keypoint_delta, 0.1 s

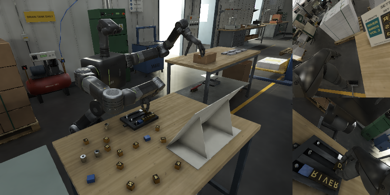R -28 550 1005, -1 100 0, -64 -1 77, 11, tips 15 28 124, 15 63 125, 6 45 63, -11 43 56, -22 42 51. L 328 256 1233, 0 100 0, -88 0 47, 96, tips 15 12 123, 21 -106 124, 4 -106 125, -13 -107 122, -28 -104 102. Base. Camera 612, -2 42 91, 100 4 0

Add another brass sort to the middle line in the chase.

R500501500493500509508500492t502515496i502485495m500500500r500500500l500500500 L500500500 B500500500
